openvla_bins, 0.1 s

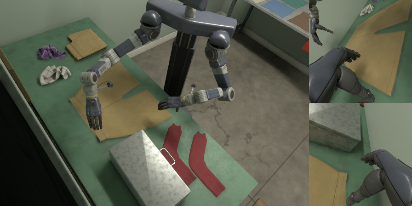R -307 84 1224, -9 59 81, 25 80 -55, 96, tips 15 -12 123, 21 106 124, 4 106 125, -13 107 122, -28 104 102. L 87 30 1387, -31 53 79, 94 29 18, 96, tips 15 12 123, 21 -106 124, 4 -106 125, -13 -107 122, -28 -104 102. Base. Camera 2041, 10 -59 -80

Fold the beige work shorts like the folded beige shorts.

128 131 132 128 127 127 255 128 129 129 128 127 129 128 126 128 128 126 128 128 127 129 128 129 131 126 132 131 255 128 127 128 128 129 128 128 130 128 128 130 128 128 129 129 128 128 128
